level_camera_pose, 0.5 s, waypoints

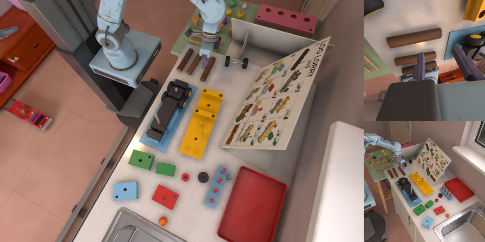R 64 682 569, -8 96 -25, -27 -27 -92, 52. Base. Camera 769, -6 92 38, 100 6 0
R516671392492596475473473408052 B500500500

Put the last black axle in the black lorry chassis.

R542673406500600500482500402056
